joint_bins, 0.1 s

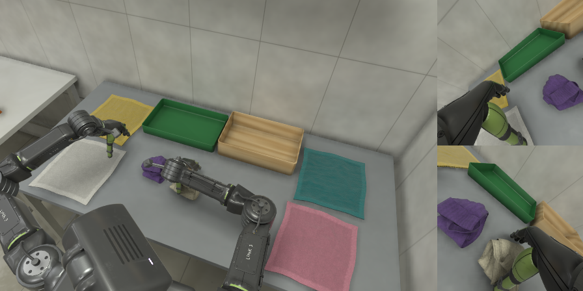R joints 86 4 -89 86 50 -84 82, 527 86 40, 0 1 -100, 100 3 0, 96, tips 15 -12 123, 21 106 124, 4 106 125, -12 106 121, -28 104 102. L joints 92 67 -76 100 -106 74 -147, 532 353 138, -1 0 -100, -100 1 1, 96, tips 15 12 123, 21 -106 124, 4 -106 126, -13 -107 121, -28 -104 102. Torso joints 293. Base. Camera -68 -221 972, 64 19 -74, 31 -95 3

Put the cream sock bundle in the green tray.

127 127 126 127 125 129 129 255 128 128 128 128 128 128 128 128 128 128 128 128 128 128 128 128 128 128 128 128 128 128 255 128 128 128 128 128 128 128 128 128 128 128 128 128 128 128 128 128 128 128
